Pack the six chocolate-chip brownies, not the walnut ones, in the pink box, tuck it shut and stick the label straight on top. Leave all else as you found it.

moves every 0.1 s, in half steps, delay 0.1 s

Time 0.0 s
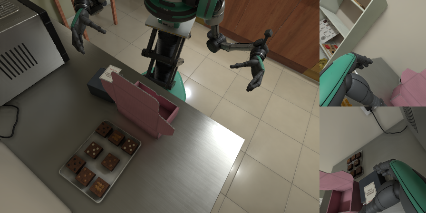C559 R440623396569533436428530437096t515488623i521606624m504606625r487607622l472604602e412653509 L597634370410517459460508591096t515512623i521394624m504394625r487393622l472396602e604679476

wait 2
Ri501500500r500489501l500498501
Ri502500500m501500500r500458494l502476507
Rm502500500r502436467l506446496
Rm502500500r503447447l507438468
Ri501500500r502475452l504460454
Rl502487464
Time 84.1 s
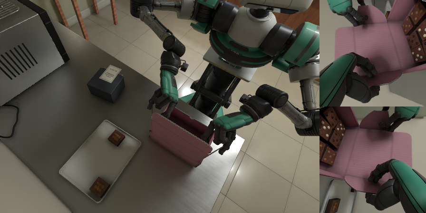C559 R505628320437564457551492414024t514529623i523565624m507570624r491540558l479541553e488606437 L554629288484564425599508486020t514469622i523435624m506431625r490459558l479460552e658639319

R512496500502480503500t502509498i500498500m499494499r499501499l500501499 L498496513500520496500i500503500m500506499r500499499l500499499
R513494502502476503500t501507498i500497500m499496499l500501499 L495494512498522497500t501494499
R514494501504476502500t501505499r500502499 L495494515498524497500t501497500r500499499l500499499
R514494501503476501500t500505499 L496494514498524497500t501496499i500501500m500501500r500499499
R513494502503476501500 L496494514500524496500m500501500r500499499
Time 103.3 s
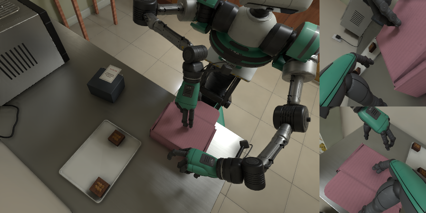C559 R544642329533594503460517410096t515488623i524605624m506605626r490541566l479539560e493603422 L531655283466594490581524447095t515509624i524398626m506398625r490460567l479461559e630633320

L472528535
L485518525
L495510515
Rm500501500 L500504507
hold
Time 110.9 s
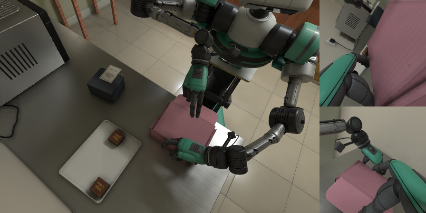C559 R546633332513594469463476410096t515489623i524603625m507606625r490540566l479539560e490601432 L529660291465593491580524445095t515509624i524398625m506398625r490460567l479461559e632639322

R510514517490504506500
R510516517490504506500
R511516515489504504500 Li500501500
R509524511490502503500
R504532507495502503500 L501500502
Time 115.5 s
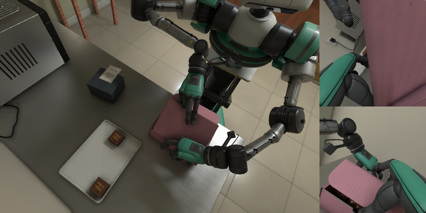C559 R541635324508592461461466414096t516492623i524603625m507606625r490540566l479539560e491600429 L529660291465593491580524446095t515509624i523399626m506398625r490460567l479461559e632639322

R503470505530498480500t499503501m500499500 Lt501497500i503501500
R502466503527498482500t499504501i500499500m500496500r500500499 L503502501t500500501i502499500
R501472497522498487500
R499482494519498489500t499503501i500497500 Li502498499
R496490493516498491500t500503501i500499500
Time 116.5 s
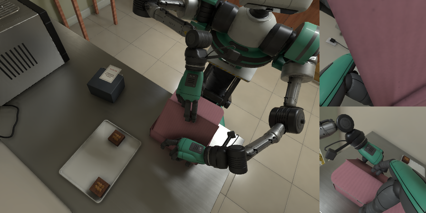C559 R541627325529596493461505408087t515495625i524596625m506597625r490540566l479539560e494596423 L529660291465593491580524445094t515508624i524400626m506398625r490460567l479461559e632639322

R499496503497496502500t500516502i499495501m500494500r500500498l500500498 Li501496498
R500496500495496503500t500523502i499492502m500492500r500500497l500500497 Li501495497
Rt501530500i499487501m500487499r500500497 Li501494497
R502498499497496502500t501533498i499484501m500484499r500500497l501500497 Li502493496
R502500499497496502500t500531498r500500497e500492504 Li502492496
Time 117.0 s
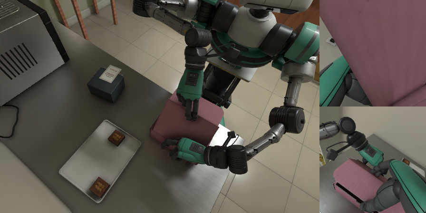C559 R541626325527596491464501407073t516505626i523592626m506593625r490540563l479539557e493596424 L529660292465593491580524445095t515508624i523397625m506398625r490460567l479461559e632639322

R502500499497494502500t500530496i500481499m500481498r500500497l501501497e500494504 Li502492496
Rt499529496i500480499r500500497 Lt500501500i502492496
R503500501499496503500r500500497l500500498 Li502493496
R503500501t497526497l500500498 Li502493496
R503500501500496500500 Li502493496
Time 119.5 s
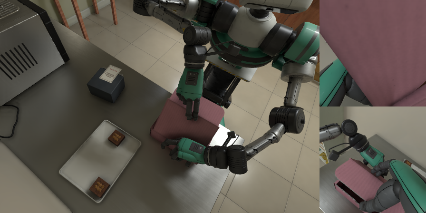C559 R541622324531595498468508406078t516502625i523595626m506594625r490540564l479539558e494594422 L529660292465593491580524445096t515509624i524399626m506398625r490460567l479461559e632639322

R491480484521500488500t500523499i500490501m500487499r500501498l500501498 Li499501500
R491484484514500492500t502536496i499483502m500482498r500500497l500500497
R493492488507500496500i499485501r500500497l501500498 Li500499500
R496498493t501532493i499484499m500479496r500500497l501501498
Rt501531493i499483498m500478496l501501498 Li501499500
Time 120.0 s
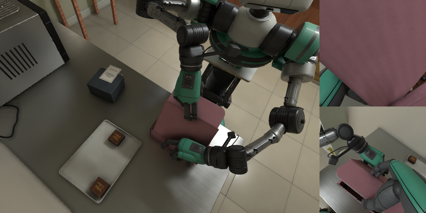C559 R539618322537592508469520407062t517513625i523589627m506589625r490540562l479540556e497593417 L529660292465593491580524445096t515509624i523398626m506398625r490460567l479461559e632639322

R499506498502500499500t500530493r500500497l500500498
R498512497t500532492i500485498m500476496r500501497l500500498 Lt501499500i501500500
R497516495t498521496i500492499m500483498l500500498
R498520492t497511499i501500500m499489499r500501497l500501498
R497524490t496505500i500504500m499494499l500501498
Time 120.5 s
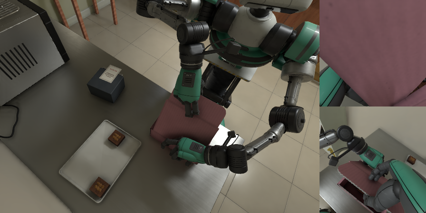C559 R539617322537593507469520407038t518522623i523571625m507578625r490541558l479541552e497593417 L529660292465593490580524445094t515507624i522398626m506398625r490460567l479461559e632638322

Rt498504500i500506500m500496499r499501498 Lt500501500i502499499
R496522493t498504500i500506500m500499500l500501499
Rt498505500i500505500m500501501r499501500 Lt500501500i503499499
Rt498506500m500503502r500500502l500499502 Li503498499
Rt498506500i500503500r500500503l501499503 Lt501500500i503498498
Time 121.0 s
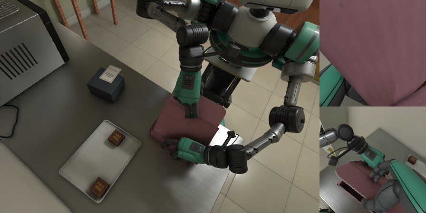C559 R539619321537592507469520407051t517511624i523580625m507574623r490542556l478542551e497593416 L529660292465593491580524445095t515509624i523399626m506398625r490460567l479461559e632638322

Rt498506500r500499504l501498503 Li503497498
Rt499505500m500503501r500500502l500500502 Li503496498
Rt500502500i500499500m500501501r500500499l500500499 Li503495497
Rt500501500i500499500m500501500 Li503493497
Rt500501500i500501500m500503500 Li503493496
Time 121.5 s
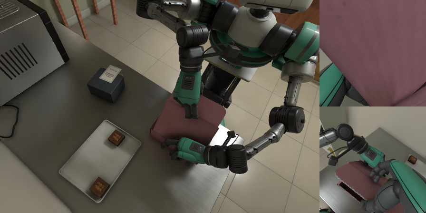C559 R539619321537592508469520407054t518507624i523581625m507572623r490542558l478541553e497593416 L529660292465593490580524446096t515509624i524397625m506398625r490460567l479461559e632638322

Rt499501500i500502500m500505501r500500499 Li503493496
Rt499501500i500503500m500506501 Li503493496
Rt499499500i500506500m500513502r500500501l500500501 Li503493496
R496508498t498494500i500510500m499524503r500498503l501499502 Li502493496
Rt497494500m499527503l501498503 Li502493496
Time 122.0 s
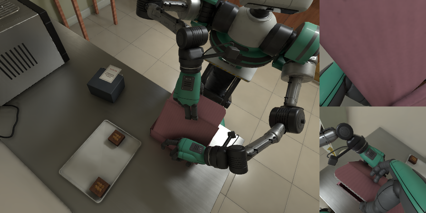C559 R539620321538592508469521407067t518503624i523587625m507582624r490541559l478540554e497594416 L529660291466593491580524446096t515509624i525394624m506398625r490460567l479461559e632639322

Rt496494500m499517501r500499505l501498503 Li502493496
Rm500502500r500500504l501499503 Li501494496
Rt497500501m500496501l500500502 Li501494496
Rm500495501r500500502l500500502 Li501495496
Rt498503501r500500502 Li500495497
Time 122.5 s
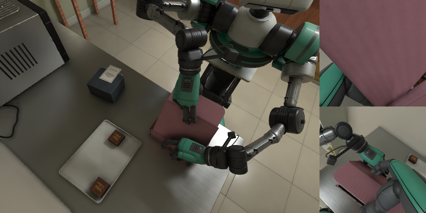C559 R539620321538592508469521407082t514496624i523592625m506594625r490540564l479539558e497594416 L529660291465593491580524445096t515509624i526390623m506398625r490460567l479461559e632639322

R501498502l500500502 Li500497497
R503494505t499504500m500499500 Li500499499
R502492508t499504500 Li500501501
R502492508t501503500 Li500503501
R503492505 Li499505502
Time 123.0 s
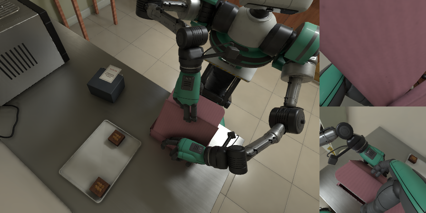C559 R539619322538592508469521407077t513501625i523592625m506592625r490540566l478538560e497593417 L529660292465593491580524445096t516509624i525390622m506398625r490460567l479461559e632639322

R502486503t502501500 Li499505503
R502480503 Li499505503
R502470503 Li500505503
R502464503
R504468502e507478500
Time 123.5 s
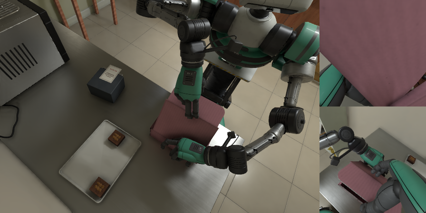C559 R540613323538592508469521407076t515502625i523592625m506592625r490540566l478538560e498591416 L529660292465593491580524445096t516509624i524397625m506398625r490460567l479461559e632639322

R503478501e506484499
R501488502
hold
hold
hold
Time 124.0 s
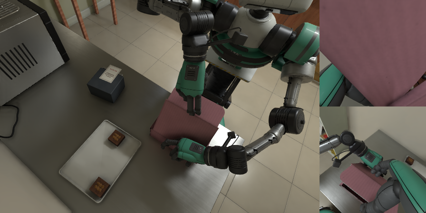C559 R540611323538592508469521407076t515502625i523592625m506592625r490540566l478538560e498589416 L529660291465593491580524445095t516509624i524399626m506398625r490460567l479461559e632639321

R500500500502500499500t500501500i500495501m500497500
R498502497503500498500t500507500i500493501m500492500
R496506493507498496500t500510500m500489500
R495510491509498495500t500509500i501496500m500495500
R494512490510500494500t500503500i501497500m500496500
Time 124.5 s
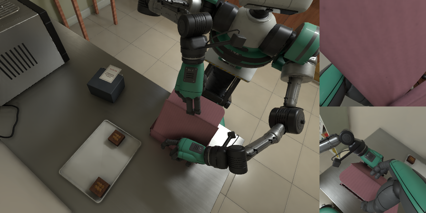C559 R539612322540591513470526408059t515510625i523586626m506583626r490540566l478538560e499590414 L529660291465593491580524445095t516509624i524399626m506398625r490460567l479461559e632639321

R494512490512500493500t500502500i500497500
R493512488514500492500t500499500i500501500m500499500
R493512488512500493500t500508499i499497499m500496499r500500499l501501499
R491512489512500493500t500501500i500499500m500499500r500500501l501501500
R492512491512500493500t500506500i500497500m500497500r500501500
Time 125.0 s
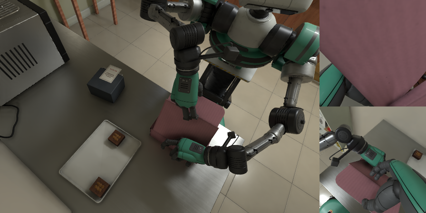C559 R538615319546586523472538412051t515515624i523582625m506580625r490540565l479539559e502592409 L529660291465593491580524445095t516509624i524399626m506398625r490460567l479461559e632639321

R495514491t500497500m500501500r500500501
R498516497498500501500t500498500m500501500
R502518503488500507500
R504518511478500513500
R506516515471500517500
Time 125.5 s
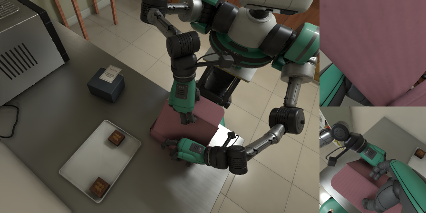C559 R537619319543588519472533410054t515512625i524581626m506581625r490540566l479539559e500594410 L529660291465593491580524445095t516509624i524399626m506398625r490460567l479461559e632639321

R509514516467500519500e472500551
R511514515468500521500
R511514515468500521500
R508520514469500518500
R507520512469500518500t499501500
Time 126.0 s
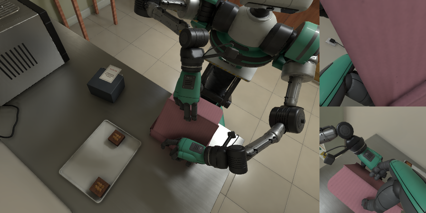C559 R539623321527596492468501405054t516512625i524581626m506581625r490540566l479539559e494595423 L529660292465593491580524445095t516509624i524399626m506398625r490460567l479461559e632638322

R507522512469500518500
R506520510472500516500 Li500498499
R505516509479500512500
R502510503486500508500
Rt499502500
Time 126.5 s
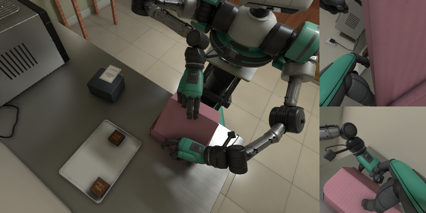C559 R540627323514595472470477408055t515511625i524581626m506581625r490540566l479539559e491598429 L529660292465593491580524445094t516509624i523401626m506398625r490460567l479461559e632638322

Rt499503499 Li501496498
hold
Li500496499
Rt499503500
R499502498502500499500t499503500e502492499
R498506497503500498500 L501500502
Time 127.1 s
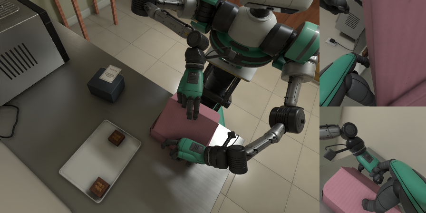C559 R540628323514595471470477408054t515512624i524581626m506581625r490540566l479539559e491598429 L529660292465593491580524445096t516509624i523398626m506398625r490460567l479461559e632639322

R496512493509500495500
R493516488514500492500t499503500 L501498502
R492520486519500489500t499504500 Li501500500
R492522486520500486500
R490524487520500486500
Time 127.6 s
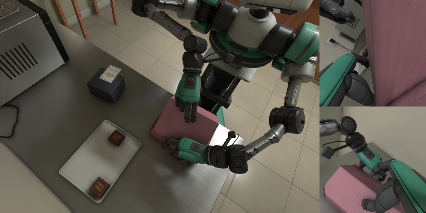C559 R539631321521596483469490406055t515511624i524581626m506581625r490540566l479539559e492598425 L529660292465593490580524445096t516509624i523398626m506398625r490460567l479461559e633639322

R490524487521500488500t499506500
R490520487517500490500t498507500 Li501499499
R493516488512500493500t497509500 Li502499499
R495510491507500496500t497510500
R497506495t497512500
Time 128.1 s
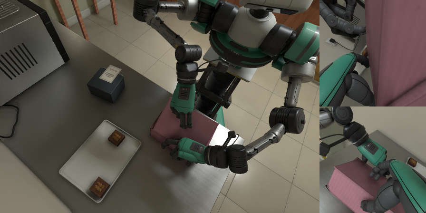C559 R537636319530595497469507405059t516507624i524581626m506581625r490540566l479539559e494599420 L529660292466593490580524445095t516509624i523400626m506398625r490460567l479461559e633639322

R496504498t497513500 Li502496499
Rt497514500
Rt497514499 Li502496499
Rt497514499 Li502496499
Rt497515499
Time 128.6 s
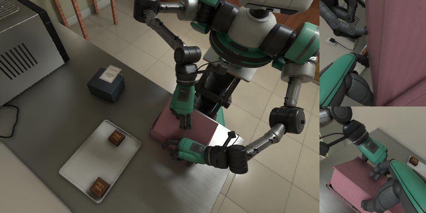C559 R537636319531595498469508405057t515509625i524581626m506581625r490540566l479539559e494600420 L529660292466593490580524446096t516509624i523399625m506398625r490460567l479461559e633639321

hold
Rt498515499 Lt499499500
Rt498514498 Li503497499
Rt498514498
hold
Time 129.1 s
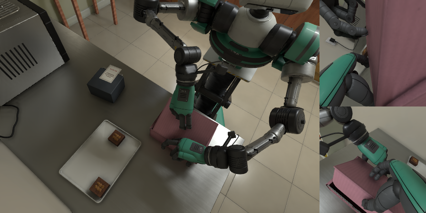C559 R537636319531595498469508405054t515512625i524581626m506581625r490540566l479539559e494600420 L529660292466593490580524446095t515508624i523398625m506398625r490460567l479461559e633639322

Lt500501500
hold
hold
hold
R497506499497500502500
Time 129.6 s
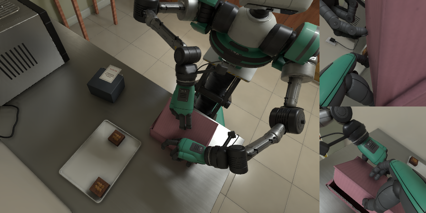C559 R537636319530595498469508405053t515513624i524581626m506581625r490540566l479539559e494600420 L529660291466593490581524446096t515509624i524398625m506398625r490460567l479461559e633639322

R499510503491500505500
R502518508484500509500t498511499 Li503498500
R504526511478500513500
R506530515474498515500t498510499e489510529
R506528515474498515500t498508499i500502499m501502500
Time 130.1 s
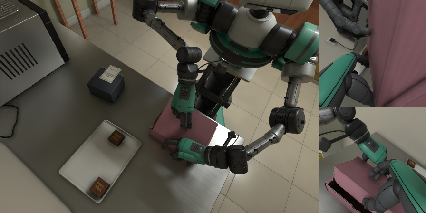C559 R538640321523596486469494405052t515514624i524581626m506581625r490540566l479539559e491601426 L529660292466593491580524446096t515509624i524397625m506398625r490460567l479461559e632639322

R505522513481500511500t498506500i500503500m500503501
R503518510488500507500i500502500 Li502499500
R502514508493500504500t498501500i500504500m500504500
R502510508t497503500i500501500m500502500
R500508504505500497500t497498500i500504500m500505500 Li502500500
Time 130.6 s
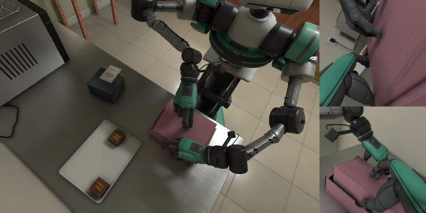C559 R540644323516595474470480407058t516513625i524585625m506586626r490540566l479539559e490604430 L529660292466593491580524446096t515509624i524397625m506398625r490460567l479461559e632639322

R499506503514500492500t497500500i500501500m500501500
R498506501522500487500t497495500i500504500m500504500 Li501500500
R497506499528500484500t498494500
R496504493528500484500t500494500 L499500498
R494502490526500485500t502496500m499502500e510490473 L497498495i501500500
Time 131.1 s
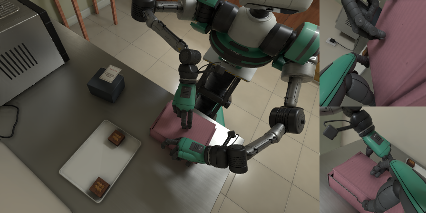C559 R539645324525596489469497405067t513508625i524589625m507590625r490540566l479539559e491603426 L529660292465593491580524445096t515509624i524397625m506398625r490460567l479461559e632639322

R492500482m499501500 L494498490
R490498476 L494496485i499500500
R490502476493500504500t501499500m499501501 L492498486
R493506481484502509500m500499501 L494496490
R492514491478506513500m500498500 L496496493
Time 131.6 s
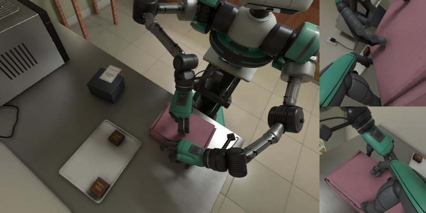C559 R537645319528596494469504405074t515501624i524589625m506591625r490540566l479539559e493602422 L527660289465593491580524445096t515509624i524398625m506398625r490460567l479461559e629636322

R495518496476506514500
R497518499479504512500t499506500
R499514498486502508500t499508500
R499506498492502502500t498509500
Rt498510500 L499500498
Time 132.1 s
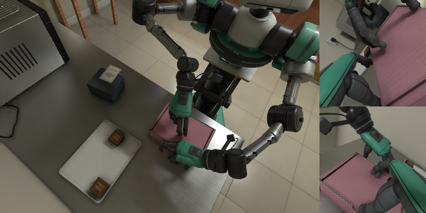C559 R536648318519596479466486407075t516499624i524589625m506589625r490540566l479539559e491604425 L527659288465593491580524445096t515509624i524398625m506398625r490460567l479461559e629636322

Rt498510500
Rt498511500
Rt499511500
Rt498511500
Rt499511500
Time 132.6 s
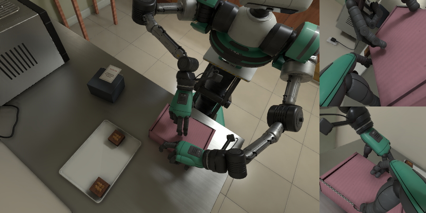C559 R536648318520596479465486407072t515502624i524589625m506589625r490540566l479539559e491604425 L527659288465593491580524445096t515509624i524398625m506398625r490460567l479461559e628636322

Rt499511501
Rt499511501 L499502498
L498502497
hold
Rt499511500
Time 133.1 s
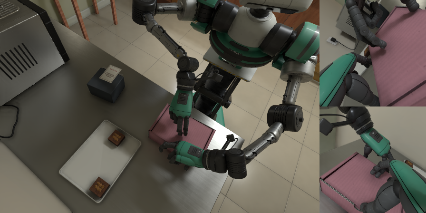C559 R536648318520596479465486407071t515503624i524589625m506589625r490540566l479539559e491604425 L527659288465593491580524445096t515509624i524398625m506398625r490460567l479461559e628636322

hold
hold
R496494498t499512500 L499496498
R495482499t499506500i500497500m500497500e500486504 L498488497
R493460500t500499500i500495500m500495500 L501470495
R495446503498500501500t501493500i500495500m500495500 L506450494
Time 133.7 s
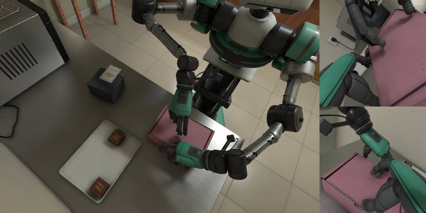C559 R535645318519596478465486407062t514510624i524587625m506587625r490540566l479539559e491602426 L527657287465593491580524445096t515509624i524398625m506398625r490460567l479461559e628635322

R495448507i500495500m500495500 L512434493
R496460505i500495500m500495500 L514432492
R497480502t500501500i500499500m500499500 L512446493
R500492500t500512500i500496500m500496500r500500499l500500499 L508464493
Rt500502500i500498500m500498500r500501500l500499500 L505484497
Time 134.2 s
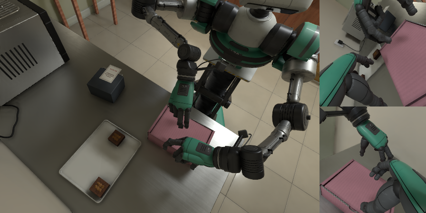C559 R535636319519596478465485407060t515507625i524582625m506582625r490540566l479539559e491600427 L529643286465593491580524445096t515509624i524398625m506398625r490460567l479461559e628628320

Rt500504500r500501500
Rt500503500i500498500m500498500
Rt501517498i499492499m500493498r500500498l500501498 L500500500
Rt500501500i500499500m501500500r500499500l500501500
Rt500499500i500502500m500502500 B500500499
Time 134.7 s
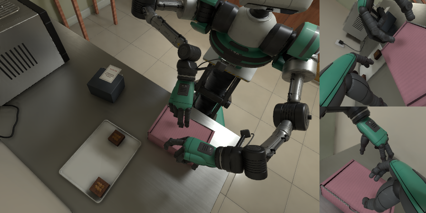C559 R535636319519596478465485407040t516520624i523575625m506575624r490540565l479539558e491600427 L530642285465593491580524445096t515509624i524398625m506398625r490460567l479461559e628628320

Rm500504501r500500501l500500501 B500500491
B500500476
B500500458
B500500444
B500500434
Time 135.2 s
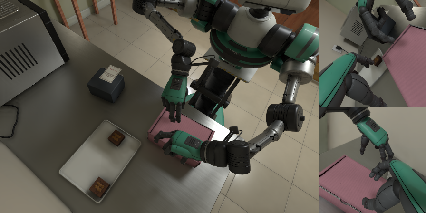C559 R524636328516596476456485411050t515514624i524579625m506579625r490540566l478539559e492600440 L515642295464593494574524437096t515509624i524398625m506398625r490460567l479461559e616628319

B500500429
B500500430
B500500435
B500500446
B500500460
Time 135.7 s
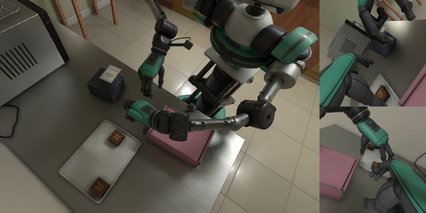C559 R503636352511596472436485424050t515514624i524579625m506579625r490540566l478539559e498600468 L487642322464593503557524421096t515509624i524398625m506398625r490460567l479461559e591628321

B500500477
hold
hold
hold
hold
